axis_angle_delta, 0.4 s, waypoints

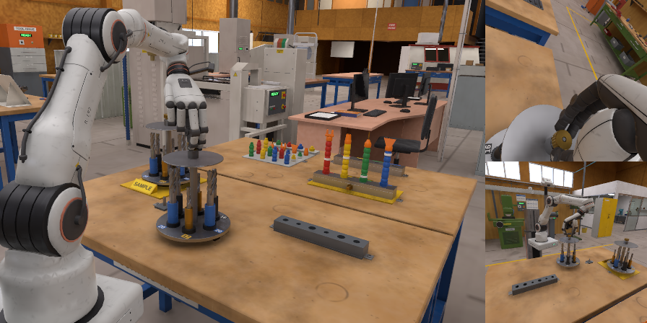R 581 -28 279, 0 -1 -100, -76 -65 1, 24, tips 21 42 176, 33 88 178, 9 88 178, -15 61 79, -31 60 72. Base. Camera -402 -498 539, 91 30 -28, 32 -95 3

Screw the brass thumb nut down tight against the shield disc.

position: 0.0 0.1 0.1; rotation: -0.02 0.03 1.00 5.5; gripper: 2.7; thumb: 0.0 -0.2 0.0; index: 0.0 0.1 0.0; middle: 0.0 0.1 0.0; ring: 0.0 0.1 0.0; little: 0.1 0.0 0.0
base: 0.0 0.0 0.0
